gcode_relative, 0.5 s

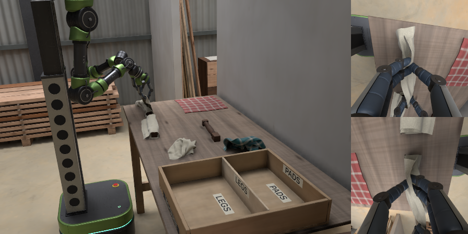R 398 -73 111, 15 0 -99, -99 0 -15, 0, tips 0 -7 146, 12 5 148, -12 3 148. L 381 65 127, 15 -3 -99, 99 1 15, 0, tips 0 7 146, 12 -3 148, -12 -1 147. Base. Camera 104 -1969 685, 23 91 -35, 97 -26 -4

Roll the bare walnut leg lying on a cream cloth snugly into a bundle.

T1 G91 G1 X-22.7 Y0.4 Z-13.8 A0.0 B-7.4 C-0.1 S0.0
T2 G91 G1 X-28.6 Y0.1 Z-16.8 A-0.1 B-7.8 C0.1 S0.0
